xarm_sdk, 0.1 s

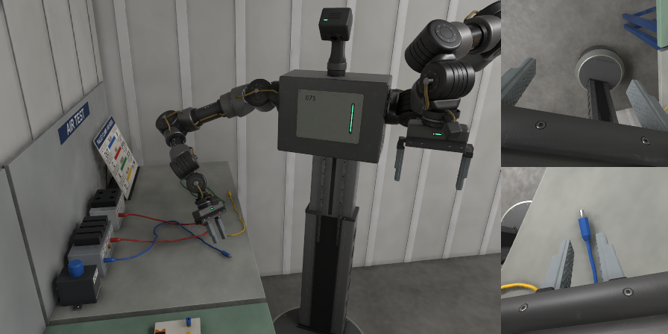R 357 -306 961, 18 48 -86, 94 -35 0, 28. L 555 304 1372, 0 0 -100, 0 -100 0, 110. Base. Camera 1400 246 1710, -85 -36 -38, -38 92 0
right.set_servo_cartesian([357.5, -306.4, 960.8, 180.0, -30.6, 69.4])
right.set_gripper_position(218)
left.set_servo_cartesian([554.8, 304.0, 1372.0, 180.0, 0.0, 0.0])
left.set_gripper_position(850)
base.move(0.0, 0.0, 0.0)

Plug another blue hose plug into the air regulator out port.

right.set_servo_cartesian([363.4, -291.9, 935.0, 180.0, -30.6, 69.6])
left.set_servo_cartesian([554.8, 304.1, 1371.9, 180.0, 0.0, 0.0])
